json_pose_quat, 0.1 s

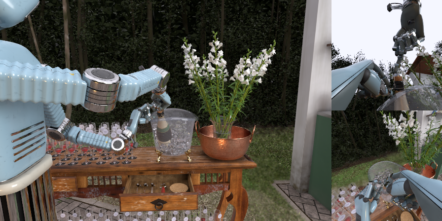R 428 389 1178, -67 29 -69, 56 81 -19, 0, tips 35 119 86, 33 167 128, 6 62 69, -10 58 62, -22 57 57. L 431 489 1127, 82 55 -14, -3 -20 -98, 0, tips 16 -73 126, 17 -107 128, 7 -69 81, -9 -63 71, -21 -61 63. Camera 487 -602 1342, 1 98 -18, 100 -1 -2
{"right": {"position": [0.428, 0.389, 1.178], "rotation": [0.394, -0.309, -0.865, -0.028], "gripper": 0.000, "thumb": [0.035, 0.119, 0.086], "index": [0.033, 0.167, 0.128], "middle": [0.006, 0.062, 0.069], "ring": [-0.010, 0.058, 0.062], "little": [-0.022, 0.057, 0.057]}, "left": {"position": [0.431, 0.489, 1.127], "rotation": [0.554, -0.690, 0.303, -0.353], "gripper": 0.000, "thumb": [0.016, -0.073, 0.126], "index": [0.017, -0.107, 0.128], "middle": [0.007, -0.069, 0.081], "ring": [-0.009, -0.063, 0.071], "little": [-0.021, -0.061, 0.063]}}

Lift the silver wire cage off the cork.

{"right": {"position": [0.428, 0.389, 1.177], "rotation": [0.395, -0.308, -0.865, -0.025], "thumb": [0.035, 0.118, 0.086], "index": [0.032, 0.169, 0.126], "middle": [0.006, 0.063, 0.069], "little": [-0.021, 0.057, 0.056]}, "left": {"position": [0.433, 0.490, 1.127], "rotation": [0.589, -0.660, 0.313, -0.346], "index": [0.017, -0.106, 0.128], "middle": [0.007, -0.069, 0.082], "ring": [-0.010, -0.063, 0.070]}}
